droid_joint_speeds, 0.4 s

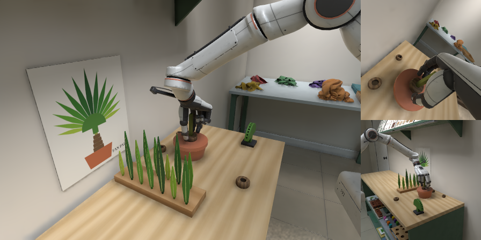R joints 15 42 82 -64 75 91, 657 -297 908, -1 -1 -100, -25 -97 1, 63, tips 21 24 177, 34 109 178, 9 109 178, -14 58 88, -31 56 82. Torso joints 539. Base. Camera 490 480 1315, 24 -88 -40, -96 -26 -1

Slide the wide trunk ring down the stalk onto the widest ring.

[0.00, -0.20, -0.11, -0.01, 0.29, -0.33, 0.52, 0.000, 0.000, 0.000, 0.000, 0.000, 0.000, 0.000, 0.000, 0.000, 0.000, 0.000, 0.009, 0.000, -0.003, 0.006, 0.000, 0.000, 0.000, 0.000]
